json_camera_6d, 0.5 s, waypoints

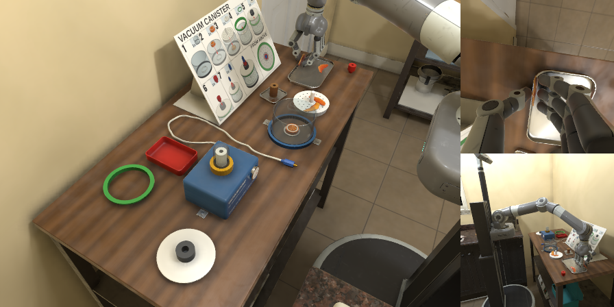R 285 -371 1371, -4 67 74, 90 34 -26, 10, tips 0 -23 176, 30 10 178, 0 10 178, -30 11 178. Base. Camera 776, 0 -68 -73
{"arm": {"position": [0.285, -0.371, 1.371], "rotation": [0.429, -0.658, 0.619, 0.903, 0.340, -0.263], "gripper": 0.010, "thumb": [0.000, -0.023, 0.176], "index": [0.030, 0.010, 0.178], "middle": [0.000, 0.010, 0.178], "ring": [-0.030, 0.011, 0.178]}, "base": [0.000, 0.000, 0.000]}

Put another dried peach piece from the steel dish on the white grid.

{"arm": {"position": [0.285, -0.371, 1.371], "rotation": [0.429, -0.658, 0.619, 0.903, 0.340, -0.263], "gripper": 0.000, "thumb": [0.000, 0.002, 0.170], "index": [0.030, 0.011, 0.178], "middle": [0.000, 0.003, 0.173], "ring": [-0.030, 0.011, 0.178]}, "base": [0.000, 0.000, 0.000]}
